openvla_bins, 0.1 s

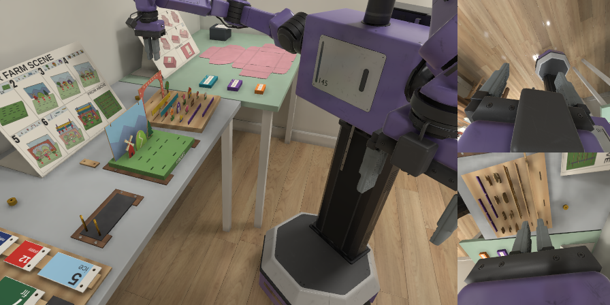R -275 -352 1119, -1 81 59, -97 -16 21, 16. L 224 68 396, 0 80 59, -55 -50 67, 94. Base. Camera 595, 0 -81 -59

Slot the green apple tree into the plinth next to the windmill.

131 129 149 128 126 128 43 128 128 128 128 128 128 255 128 128 128
